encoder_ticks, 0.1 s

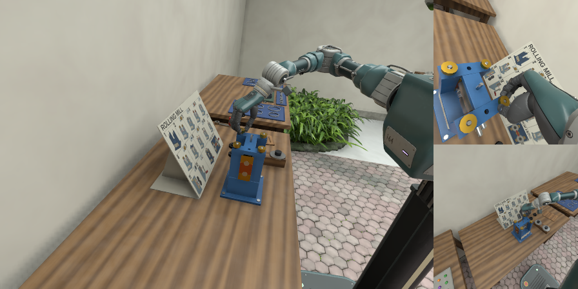R joints 106 70 -110 120 -103 47 -156, 508 -189 984, 3 0 -100, 85 52 3, 16, tips 16 32 123, 22 62 125, 7 64 125, -10 43 56, -22 41 51. Torso joints 684. Base. Camera 533 618 1362, 7 -87 -49, -99 -12 8
3253,2844,800,3408,871,2583,272,16,16,32,123,22,62,125,7,64,125,-10,43,56,-22,41,51,684,0,0,2048

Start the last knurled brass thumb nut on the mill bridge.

3255,2830,805,3423,815,2633,406,1,19,66,107,21,44,118,5,45,115,-10,43,56,-21,41,51,684,0,0,2048
